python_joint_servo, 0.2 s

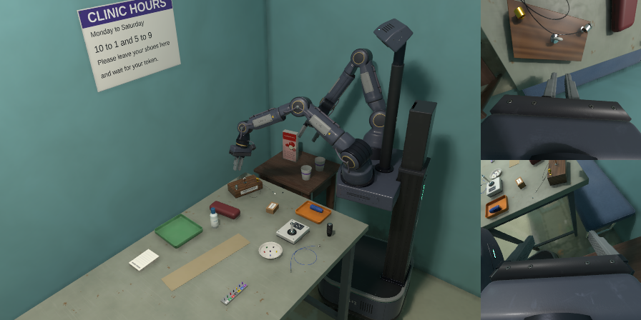R joints -10 27 -15 123 67 38 57, 419 -66 953, 22 72 -65, 89 -42 -16, 110. L joints -18 64 -45 59 2 56 -31, 649 308 898, 10 33 -94, 43 84 33, 16. Torso joints 520. Base. Camera -372 1792 1994, 48 -72 -50, -85 -52 -7
right.servo_j([-0.178, 0.463, -0.264, 2.155, 1.170, 0.662, 0.989])
right.gripper.move(0.110)
left.servo_j([-0.310, 1.123, -0.794, 1.022, 0.031, 0.984, -0.546])
left.gripper.move(0.016)
torso.move(0.520)
base.move(0.000, 0.000, 0.000)

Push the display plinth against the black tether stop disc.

right.servo_j([-0.177, 0.463, -0.264, 2.155, 1.169, 0.663, 0.989])
left.servo_j([-0.288, 1.193, -0.783, 1.024, 0.019, 0.928, -0.538])
